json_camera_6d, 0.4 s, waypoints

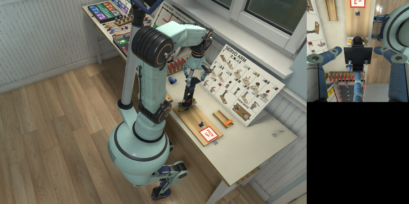R 202 -120 1083, -2 67 74, -100 0 -4, 88, tips 0 -53 147, 46 26 146, -44 25 147. Base. Camera 1734, 2 -66 -75
{"arm": {"position": [0.202, -0.120, 1.083], "rotation": [0.028, 0.740, -0.673, -0.999, 0.005, -0.036], "gripper": 0.088, "thumb": [0.000, -0.053, 0.147], "index": [0.046, 0.026, 0.146], "middle": [-0.044, 0.025, 0.147]}, "base": [0.000, 0.000, 0.000]}

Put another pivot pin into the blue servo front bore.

{"arm": {"position": [0.202, -0.127, 1.076], "rotation": [0.028, 0.739, -0.673, -0.999, 0.005, -0.036], "gripper": 0.090, "thumb": [0.000, -0.053, 0.147], "index": [0.047, 0.027, 0.147], "middle": [-0.047, 0.026, 0.146]}, "base": [0.000, 0.000, 0.000]}
